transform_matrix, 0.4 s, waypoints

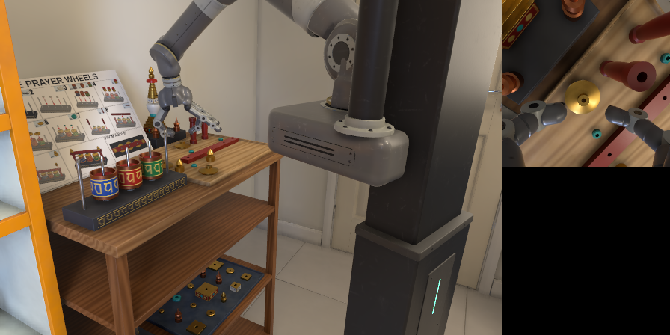R 740 8 53, 5 -18 -98, -52 -85 13, 47, tips 0 -36 158, 30 125 157, 0 34 160, -30 125 157. Base. Camera -381 669 396, 71 -62 -34, -65 -76 2
matrix: 0.854 -0.518 0.047 0.740 -0.503 -0.846 -0.177 0.008 0.131 0.128 -0.983 0.053; gripper: 0.047; thumb: 0.000 -0.036 0.158; index: 0.030 0.125 0.157; middle: 0.000 0.034 0.160; ring: -0.030 0.125 0.157
base: 0.000 0.000 0.000

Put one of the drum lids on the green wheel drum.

matrix: 0.847 -0.528 0.055 0.743 -0.512 -0.839 -0.184 0.006 0.143 0.128 -0.981 0.051; index: 0.030 0.124 0.158; middle: 0.000 0.033 0.160
